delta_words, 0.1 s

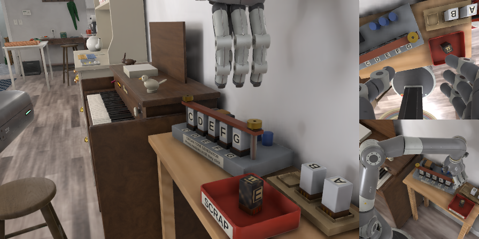R 93 92 565, 0 100 0, 6 0 -100, 90, tips 0 -57 176, 30 55 178, 0 56 178, -30 55 178. Camera 1130, -1 32 95, 100 4 0

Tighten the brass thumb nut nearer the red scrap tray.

done
